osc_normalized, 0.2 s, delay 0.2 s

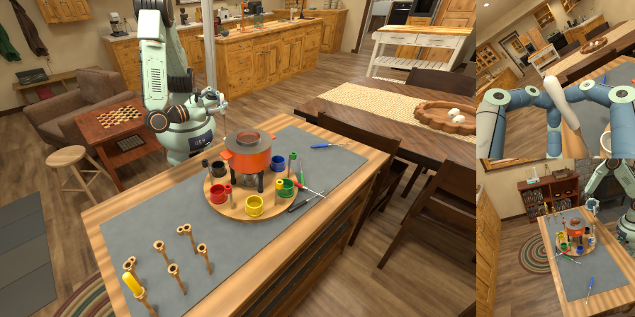R 335 -22 314, 13 99 -1, 50 -7 -87, 11, tips 0 -10 129, 19 9 132, -10 3 129. Base. Camera 973 -476 639, -62 49 -61, 65 75 -6

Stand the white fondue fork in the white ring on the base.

[0.000, -0.001, -0.010, 0.000, 0.000, 0.000, 1.00, 0.000, -0.006, 0.000, -0.007, 0.007, -0.002, 0.000, 0.000, 0.000, 0.000, 0.000, 0.000]
